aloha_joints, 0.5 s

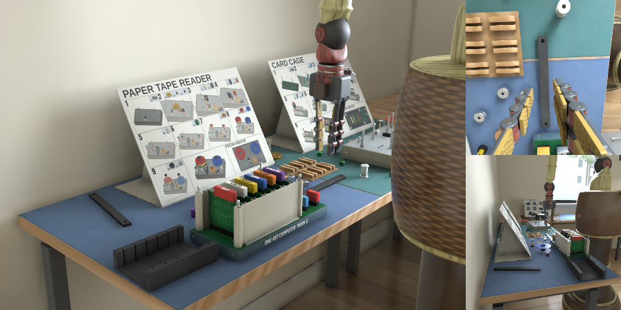R joints 13 24 44 106 7 6 -105, 422 -85 113, 0 1 -100, -100 9 0, 30. Torso joints 364. Base. Camera -224 1118 538, 59 -74 -32, -79 -62 -1
[0.222, 0.426, 0.773, 1.843, 0.123, 0.101, -1.826, 0.22, 0.364, 0.000, 0.000, 0.000]

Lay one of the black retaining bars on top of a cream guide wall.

[0.221, 0.465, 0.783, 1.820, 0.062, 0.070, -1.766, 0.22, 0.364, 0.000, 0.000, 0.000]
